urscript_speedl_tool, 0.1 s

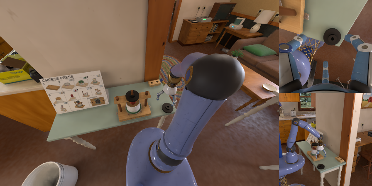R 203 566 414, 0 100 0, 100 0 5, 112, tips 0 -64 147, 55 32 147, -55 32 146. Base. Camera 717, 0 77 64, 100 0 0

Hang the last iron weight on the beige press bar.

speedl(in_tool([0.012, 0.103, 0.209, 0.07, 0.07, 0.29]), a=5)
rq_move(53)
set_thumb([0.000, 0.000, 0.000])
set_index([0.000, 0.000, 0.000])
set_middle([0.000, 0.000, 0.000])
set_base([0.000, 0.000, 0.00])
